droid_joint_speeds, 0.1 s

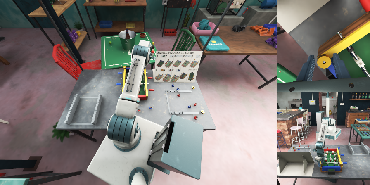R joints 80 69 4 51 -4 60 111, 200 -677 99, 0 0 -100, 14 99 0, 37. Torso joints 593. Base. Head -67 56. Camera -49 84 812, 22 -51 -83, -92 -39 0

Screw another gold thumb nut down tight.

[0.12, 0.07, 0.34, -0.08, -0.38, 0.09, -2.00, 0.66, 0.000, 0.000, 0.000, 0.00, 0.00, 0.00]
